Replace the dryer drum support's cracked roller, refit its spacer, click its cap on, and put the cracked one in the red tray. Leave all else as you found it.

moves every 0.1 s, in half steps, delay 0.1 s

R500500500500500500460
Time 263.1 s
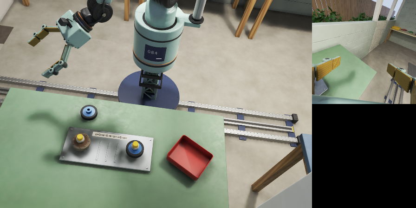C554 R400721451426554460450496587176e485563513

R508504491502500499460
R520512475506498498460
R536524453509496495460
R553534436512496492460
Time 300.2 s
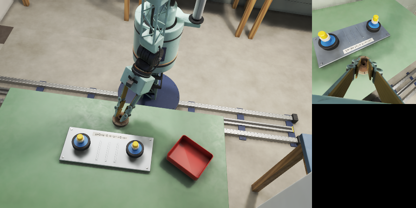C554 R489777427467586462424500565026e518585467

R568456460500492500500
R589470447501490502500
R596478443500490500500
R599486441499488498500
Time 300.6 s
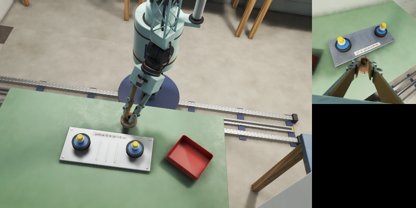C554 R504769419469587461421499561026e533579472

R601486442499488498500
R601484442497486497500
R599486441497486497500
R598486442497488497500
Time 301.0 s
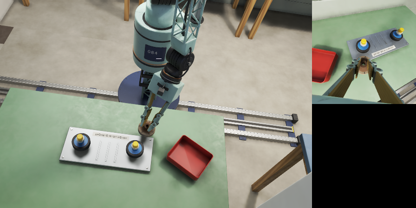C554 R523767409471587459417498556026e544579473

R599486441497488497500
R598484442499488498500
R599484441499486498500
R599484441497486497500
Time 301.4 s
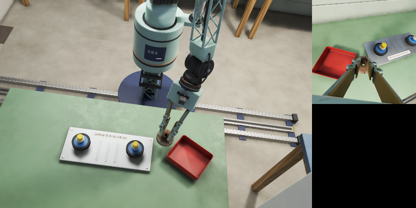C554 R546764395475587457412498548026e559581474

R596486443497488497500
R587490448497488497500
R574498454499490498500
R548512469
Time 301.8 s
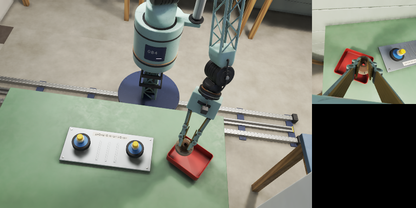C554 R564762386478587455409499542026e566583474

R521522485497496497500
R505518493
hold
hold
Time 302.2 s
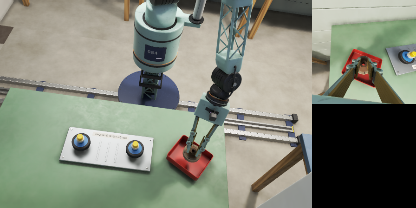C554 R570765381480586454408500539026e569587470

hold
R500500500
R500500500
R500510500
